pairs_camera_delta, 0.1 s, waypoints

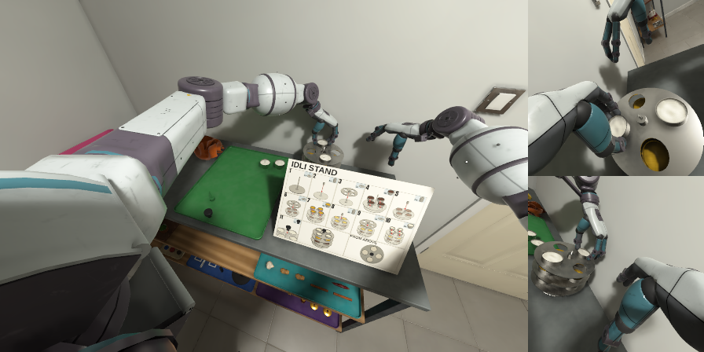R 501 -113 754, -6 57 82, -27 -80 54, 119, tips 21 -14 152, 30 130 154, 6 130 154. L 292 -175 881, 1 72 69, -99 7 -7, 46, tips 22 -25 153, 34 -92 155, 9 -92 154. Base. Head 42 43. Camera 630, 0 -73 -69

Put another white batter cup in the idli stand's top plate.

R: position x=+0 y=+0 z=-1 rotation rx=+0.3 ry=+0.1 rz=-0.1 thumb thumb_x=+0 thumb_y=+0 thumb_z=+0 index index_x=+0 index_y=+0 index_z=+0 middle middle_x=+0 middle_y=+0 middle_z=+0 | L: position x=-1 y=+2 z=+2 rotation rx=+0.1 ry=-0.5 rz=-0.4 grip=-14 thumb thumb_x=+1 thumb_y=-16 thumb_z=-3 index index_x=-1 index_y=+9 index_z=-2 middle middle_x=+0 middle_y=+7 middle_z=-2 | base forward=+0 left=+0 turn_left=+0.0 | head pan=+0.0 tilt=-0.1
